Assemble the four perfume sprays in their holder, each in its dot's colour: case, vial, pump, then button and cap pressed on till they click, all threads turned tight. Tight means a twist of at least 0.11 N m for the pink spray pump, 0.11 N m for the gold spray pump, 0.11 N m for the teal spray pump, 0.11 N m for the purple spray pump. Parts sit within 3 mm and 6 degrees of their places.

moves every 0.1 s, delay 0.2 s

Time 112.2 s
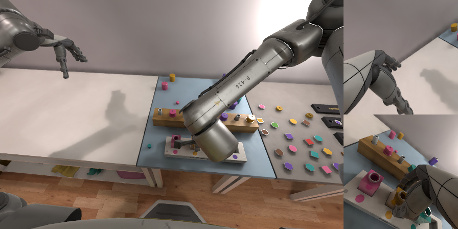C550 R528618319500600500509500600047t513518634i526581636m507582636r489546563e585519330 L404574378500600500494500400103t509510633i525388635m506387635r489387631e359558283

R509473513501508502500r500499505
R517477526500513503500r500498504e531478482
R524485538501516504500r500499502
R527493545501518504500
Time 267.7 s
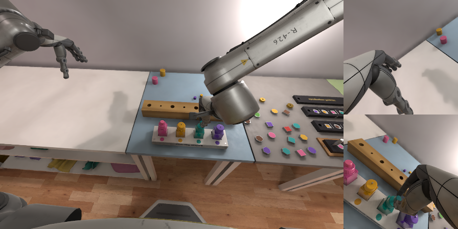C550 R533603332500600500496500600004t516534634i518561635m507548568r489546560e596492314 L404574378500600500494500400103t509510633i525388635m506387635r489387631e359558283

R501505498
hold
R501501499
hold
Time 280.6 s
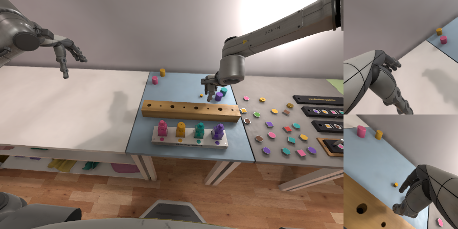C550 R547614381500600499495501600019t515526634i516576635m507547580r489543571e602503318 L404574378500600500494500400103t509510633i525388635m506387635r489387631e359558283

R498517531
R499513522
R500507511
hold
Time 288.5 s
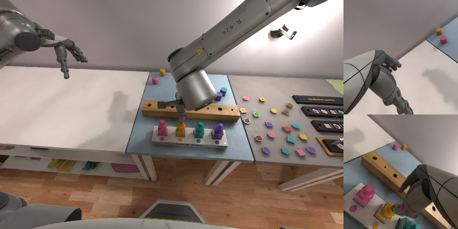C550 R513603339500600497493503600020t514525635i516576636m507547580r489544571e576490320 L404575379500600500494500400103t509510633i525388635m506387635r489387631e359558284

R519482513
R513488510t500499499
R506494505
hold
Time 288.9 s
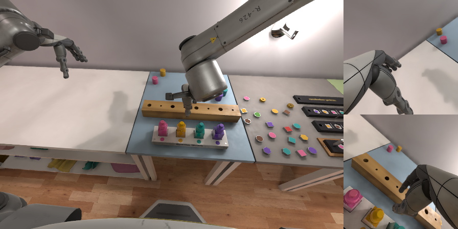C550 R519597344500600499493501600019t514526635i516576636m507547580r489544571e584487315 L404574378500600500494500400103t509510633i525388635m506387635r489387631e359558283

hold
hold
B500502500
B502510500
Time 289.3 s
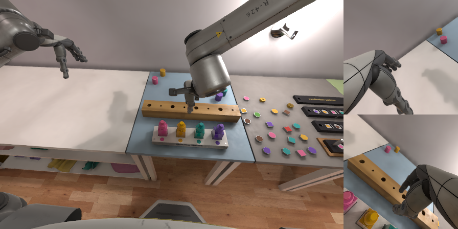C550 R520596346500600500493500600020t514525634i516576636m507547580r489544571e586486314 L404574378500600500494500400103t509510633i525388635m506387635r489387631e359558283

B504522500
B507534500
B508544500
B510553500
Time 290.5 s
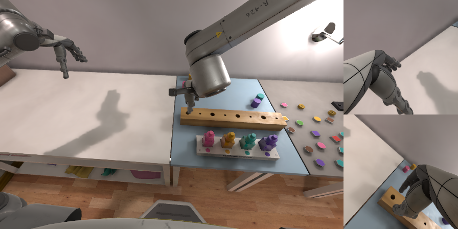C550 R520596346500600500493500600020t514525634i516576636m507547580r489544571e586486314 L404574378500600500494500400103t509510633i525388635m506387635r489387631e360558283

B505529500
B503517500
hold
hold
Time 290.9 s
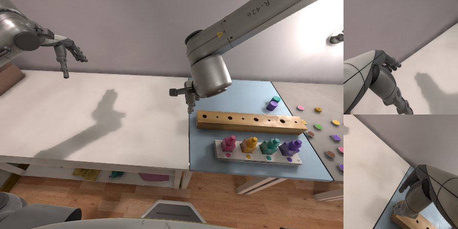C550 R521596346500600500493500600020t514525634i516576636m507547580r489544571e587486314 L404574378500600500494500400103t509510633i525388635m506387635r489387631e360558283

hold
hold
hold
hold
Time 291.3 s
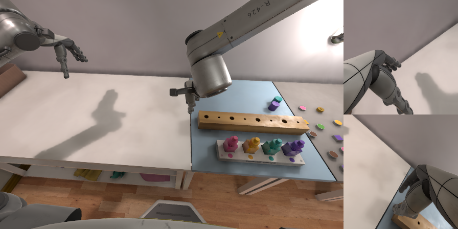C550 R520596346500600500493500600020t514525634i516576636m507547580r489544571e585487314 L404574378500600500494500400103t509510633i525388635m506387635r489387631e359558283

hold
hold
hold
hold
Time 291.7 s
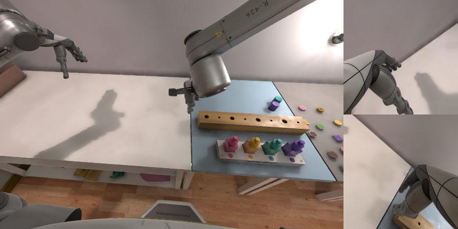C550 R520596346500600500493500600020t514525634i516576636m507547580r489544571e586487314 L404574378500600500494500400103t509510633i525388635m506387635r489387631e359558283

hold
Rt500498501i500503501m500500503
Rt498488502i502514502m499501517
Rt496476501i505525501m498520541
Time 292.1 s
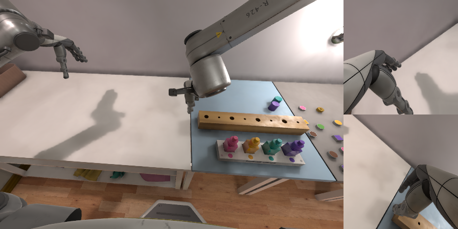C550 R520596346500600500493500600020t514525634i516576636m507546580r489544571e585487314 L404574378500600500494500400103t509510633i525388635m506387635r489387631e359558283

Rt496473499i508530498m498552550
Rt496476497i506522497m501561535
Ri505512498m502541513
Rm502522501
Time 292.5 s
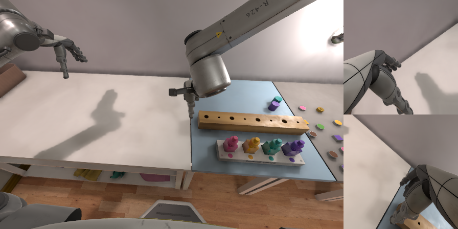C550 R520596346500600500493500600076t510500635i522605636m505579630r489544571e585487314 L404574378500600500494500400103t509510633i525388635m506387635r489387631e359558283

hold
Rt500503500i500499500m500498500
R508500501500503500500t501506501i500497500m500491500
R517502503500507500500t501509501i500494500m500488500
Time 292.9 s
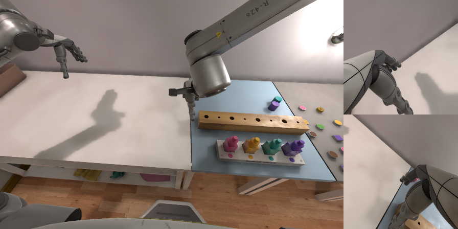C550 R520596346500600500493500600104t509490633i526611635m507612635r489544571e585487314 L404574378500600500494500400103t509510633i525388635m506387635r489387631e359558283

R530504506500513500500t502510500i500493499m500489500
R540506508500517500500t502510500m500489500
R548508510500521500500t502509500i500494499m500489500e521507497
R552509511500523500500t502509500i500493500m500495500e521508496
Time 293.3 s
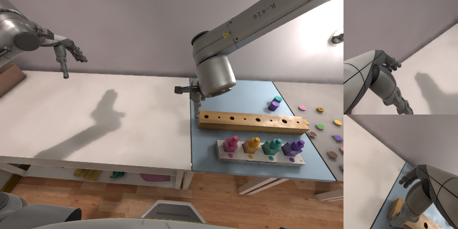C550 R528597348500600500506500600082t511501634i525602636m507598635r489544571e589487314 L404574378500600500494500400103t509510633i525388635m506387635r489387631e359558283

R554508512501524500500t502510500i500490500m500495500e522509496
R555508513500525499500t501503500i500489500m500497500e523510496
R555509512500525499500t501503500i500495500m500497500e521511496
R556509512500524499500t500499500i501500500m500499500e521511495
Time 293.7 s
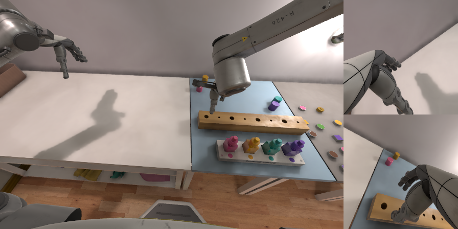C550 R549601353499600500537500593061t512513634i525592635m507589635r489544571e599490311 L404574378500600500494500400103t509510633i525388635m506387635r489387631e359558283

R555508513500524499500t500505500i500499500m500498500r500500499e520511495
R555508513500524500500t500499500i500499500m500499500r499500500
R555509512501524500500t500501500r499500500e525521496
R555509512501524499500i500499500r500500501e527524496
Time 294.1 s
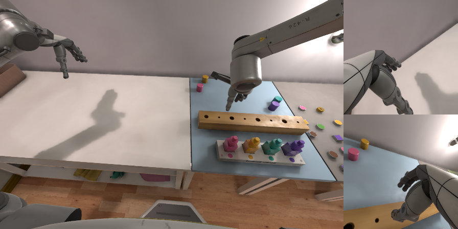C550 R571605359500600499567501574056t513515634i526588635m507587635r489544571e608494309 L404574378500600500494500400103t509510633i525388635m506387635r489387631e359558283

R555509512500525499500t500501500r501500500e520521498
R555509512500525499500i500499500
R555508513500524499500
R554508513501524500500e517527499
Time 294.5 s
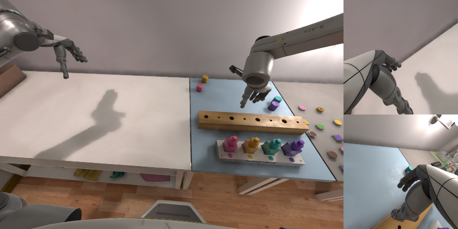C550 R593609365500600500588501547056t513515634i525587635m507586635r489544572e618503307 L404574378500600500494500400103t509510633i525388635m506387635r489387631e359558283

R554509512501524500500
R555510511500524500500
R552509512500523499500
R548509511501521499500
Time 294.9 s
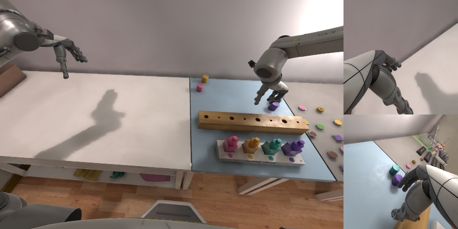C550 R616613371499600500599501514055t513515634i525587635m507586635r490544571e625511305 L404574378500600500494500400103t509510633i525388635m506387635r489387631e359558283

R539507509501517499500
R529505506501513499500
R516503503501507500500
hold
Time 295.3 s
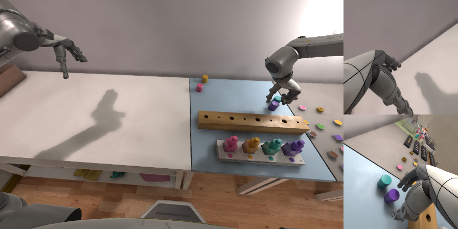C550 R634616376500600499599500486055t513515634i525587635m507586635r490544571e627519307 L403574378500600500494500400103t509510633i525388635m506387635r489387631e359558282

hold
R500498499500500499500
hold
hold
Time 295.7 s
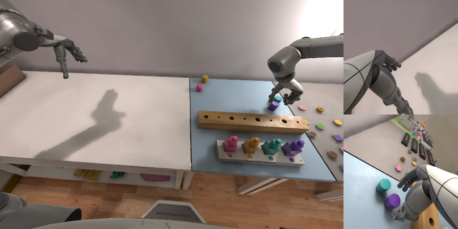C550 R637617376499600500598501482055t513515634i525587635m507586635r490544571e627521308 L404574378500600500494500400103t509510633i525388635m506387635r489387631e359558283

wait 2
R499499499
hold
R499499500
hold
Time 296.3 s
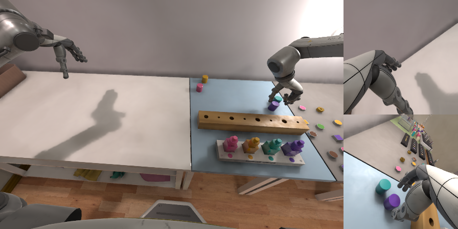C550 R637617376500600500598500481055t513515634i525587635m507586635r490544571e627521308 L404574378500600500494500400103t509510633i525388635m506387635r489387631e359558283

hold
hold
R500505499t500503500i500497500m500497500
R500511499t501505500i500495500m500495500
R500514499i500495500m500495500
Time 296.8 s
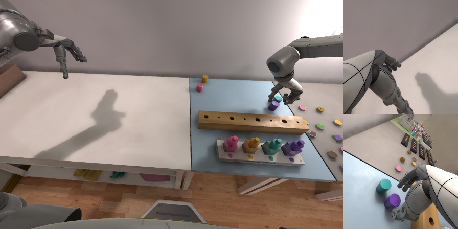C550 R636617377500600500598500482055t513515634i525587635m507586635r490544571e626521308 L404574378500600500494500400103t509510633i525388635m506387635r489387631e359558283

R500514499t501504500i500495500m500495500
R500511499t501504500i500495500m500495500
R500508499i500495500m500495500
Rt501504500i500495500m500495500
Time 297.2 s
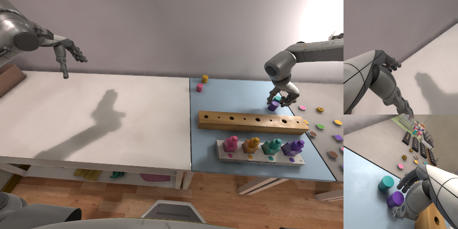C550 R636622377500600500598500481045t514520634i525581636m507581635r490544571e626525310 L403574378500600500494500400103t509510633i525388635m506387635r489387631e359558283

Rt501504500i500495500m500495500
Rt501504500i500495500m500495500
Rt501504500i500495500m500495500
R500498498t500499500i500494500m500495500
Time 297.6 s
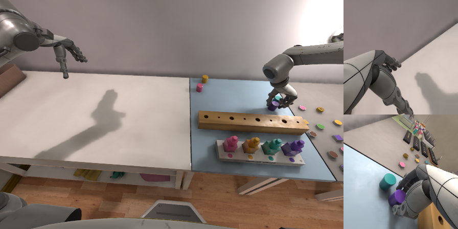C550 R636625377500600500598500482034t514524634i525575636m507574635r490544571e626526310 L404574378500600500494500400103t509510633i525388635m506387635r489387631e359558283

R500491497500498500500t500507499i500497499m500497499
R499482494500496500500t502521494i499492497m500492496r500500497
R496473484500493500500t504535488i498487495m499487493
R493469473500489501500t504535487i498484495m499485493r500500497e514470475
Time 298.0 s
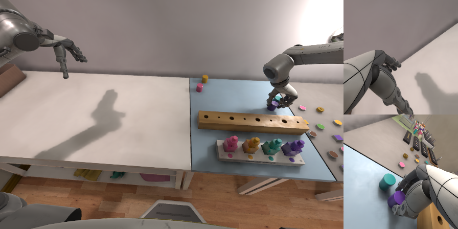C550 R636623376500600500598500482030t514524634i526570636m507570636r490544571e626525310 L403574378500600500494500400103t509510633i525388635m506387635r489387631e359558282

R490470461500487500500t503534488i497482494m499483493r500500497
R488474452500485500500t503533488r500500497e524476458
R487477449500485500500t503533488r500500497e528486452
R487477448499485501500t503534487r500500497
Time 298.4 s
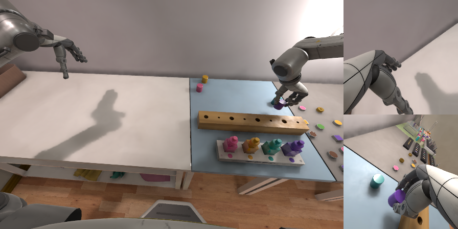C550 R634612367500600500600500496027t515528633i526571635m506571635r490544568e632513299 L403574378500600500494500400103t509510633i525388635m506387635r489387631e359558282

R487477448499485500500t503534487r500501497
R486478447499485500500t503534488r500501497
R486479447499485500500t503533488
R486481447499485500500t503533488r499501498
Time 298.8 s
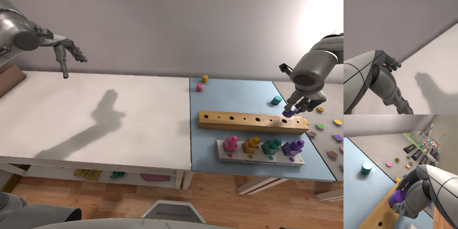C550 R628603346500600501598500518027t515528634i525571635m506571635r490544564e643507278 L403574378500600500494500400103t509510633i525388635m506387635r489387631e359558283

R487487448499485500500t503534487
R488493452499487500500t503534487r499501499
R491498462499490501500t503533488r500501499
R493501472499493501500t502533488
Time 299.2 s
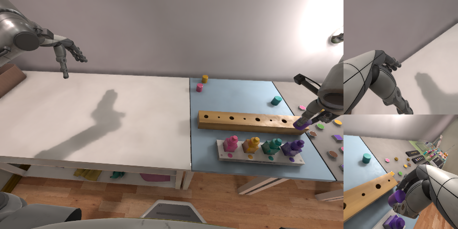C550 R623595325500600501592499539027t515528634i525571635m506570635r489545561e652509256 L403574379500600500494500400103t509510633i525388635m506387635r489387631e359558283

R496502485499496500500t502533488
Rt502533488
Rt502533488
Rt502533488
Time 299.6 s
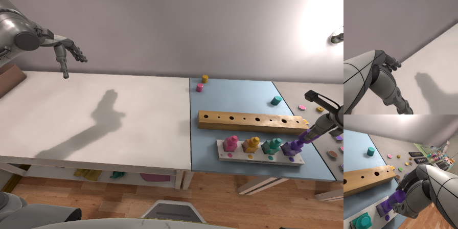C550 R620595314500600501587499549027t515528634i525571635m506570635r489546560e655514243 L403574379500600500494500400103t509510633i525388635m506387635r489387631e359558284

R500500498t502533488
R501505498t502533488
R502510498499500500500t502533488
R501514499t502533488
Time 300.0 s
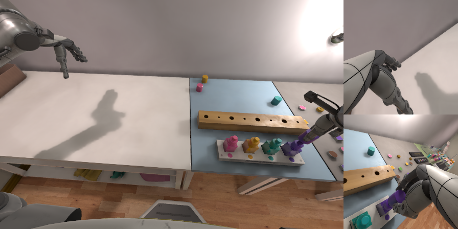C550 R620595313500600500587500549027t515528634i525571635m506570635r489546560e655514243 L404574379500600500494500400103t509510633i525388635m506387635r489387631e359558283

R500515499t502533488
R500514499t501533488
R500511499t501533488
R500509499t501533488
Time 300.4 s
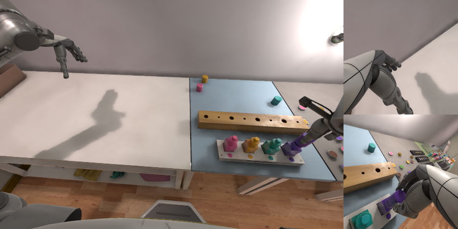C550 R620601313500600499587500549027t515528634i525571635m506570635r489546560e655514246 L403574379500600500494500400103t509510633i525388635m506387635r489387631e359558283

R500509499t501533488
R500509499t501533488
R500510499t501533488
R500510499t501533488
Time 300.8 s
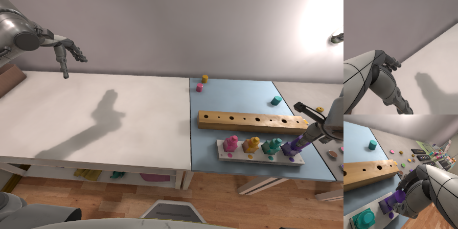C550 R620605313500600499587500549027t515528634i525571635m506570635r489546560e654514249 L404574379500600500494500400103t509510633i525388635m506387635r489387631e359558283

R500512498t501533488
R501512499500500501500t504534488
Rt503534488
R501505498t503534488
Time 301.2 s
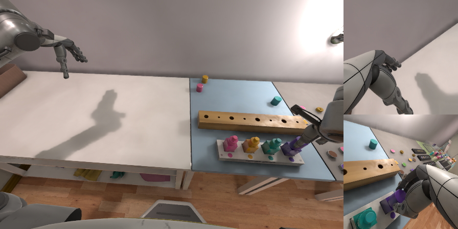C550 R621608314501600500587499549026t515528634i525571635m506570634r489546560e655514252 L404574379500600500494500400103t509510633i525388635m506387635r489387631e359558284

R500499498t504534488i498483495
R500495498t504534488
R500491498t504534488
Rt504534487
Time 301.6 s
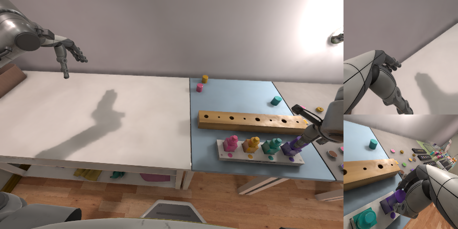C550 R620607314500600500587500549026t515528634i525571635m506570634r489546560e654514251 L404574379500600500494500400103t509510633i525388635m506387635r489387631e359558284

Rt504534487
R500498499t504534487
Rt504533488
Rt504533488
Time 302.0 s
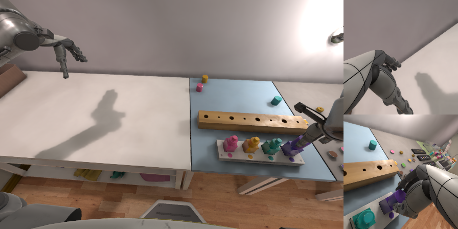C550 R620605313500600500587500549026t515528634i526571635m506571635r489546560e654514248 L404574379500600500494500400103t509510633i525388635m506387635r489387631e359558283

Rt503526492i498486496m500487495
R499503499500499500500t501509498i499495499m500496499
R499506499t500499500i500501500m500501500
R500505499
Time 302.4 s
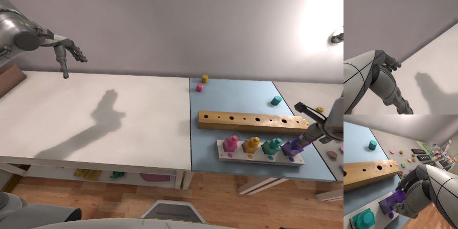C550 R620605313500600500587500549027t515528634i526571635m506571635r489546560e654514248 L403574379500600500494500400103t509510633i525388635m506387635r489387631e359558283

Ri500501500m500501500
R500499499500499500500t500500499i500501500
Rt500498500i500503500m500503500
R500498499t499495500i500507500m500507500r500499503
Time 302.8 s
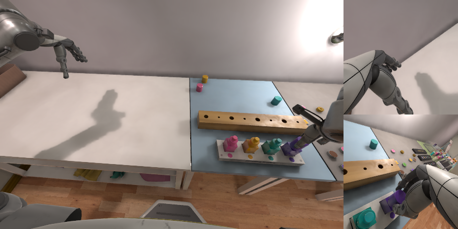C550 R620607313500600500587500550031t514525634i526573636m506572635r489546560e654514249 L403574379500600500494500400103t509510633i525388635m506387635r489387631e359558283

R500495499t499492500i500509500m501511500r500499506
R500489499500499500500t499491500i500510500m501511500r500499507
R501483501i500507500r500499506
R505482513500496500500r500499505
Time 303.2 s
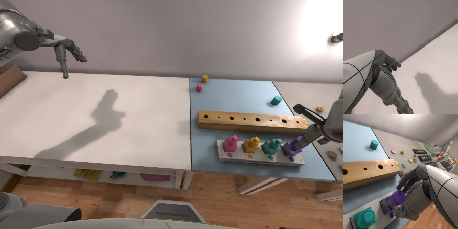C550 R620606313500600500586500550045t513519634i526581636m506581635r489545564e654514248 L403574379500600500494500400103t509510633i525388635m506387635r489387631e359558283

R510486527500493500500r500499504
R515496540500490500500
R517507548501489500500e495493527
R518512551501489500500e494493533
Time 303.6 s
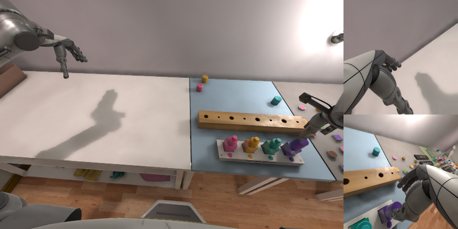C550 R623599321500600499583500556055t513515634i526586636m507586635r489544571e655514246 L403574379500600500494500400103t509510633i525388635m506387635r489387631e359558284

R518513551501488500500e493495534
R519514550501488500500e493499534
R519514549501488500500e492501535
R518515550501489500500e491503537
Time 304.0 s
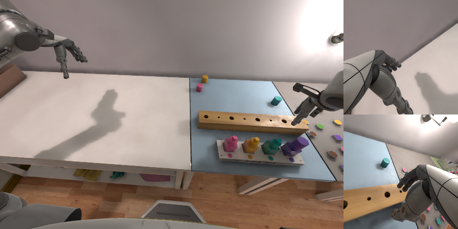C550 R630605342500600499572501569055t513515634i526586636m507586635r489544571e652512257 L404574379500600500494500400103t509510633i525388635m506387635r489387631e359558283

R518515550502489500500e490506537
R518514550502488500500
R518514549501488500500
R517513547501489500500
